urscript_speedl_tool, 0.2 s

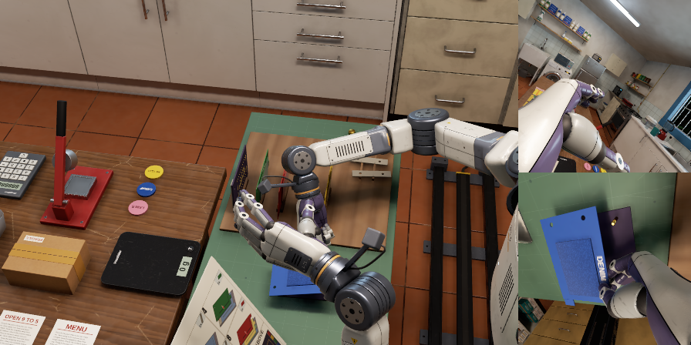R 105 1206 943, 45 21 -87, -19 97 14, 0, tips 20 59 115, 24 70 126, 4 64 123, -10 40 66, -21 39 60. L -2 817 748, -19 11 98, 93 34 14, 96, tips 15 12 123, 21 -106 124, 4 -106 125, -13 -107 122, -28 -104 102. Base. Camera 1304, -3 71 71, 100 4 0

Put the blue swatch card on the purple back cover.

speedl(in_tool([-0.066, 0.016, -0.019, 0.02, 0.03, -0.11]), a=5) # right
rq_move(255) # right
set_thumb([0.000, 0.000, 0.000]) # right
set_index([0.000, 0.000, 0.000]) # right
set_middle([0.000, 0.000, 0.000]) # right
set_ring([0.000, 0.000, 0.000]) # right
set_little([0.000, 0.000, 0.000]) # right
speedl(in_tool([0.000, 0.000, 0.000, 0.00, 0.00, 0.00]), a=5) # left
rq_move(0) # left
set_thumb([0.000, 0.000, 0.000]) # left
set_index([0.000, 0.000, 0.000]) # left
set_middle([0.000, 0.000, 0.000]) # left
set_ring([0.000, 0.000, 0.000]) # left
set_little([0.000, 0.000, 0.000]) # left
set_base([0.000, 0.000, 0.00])
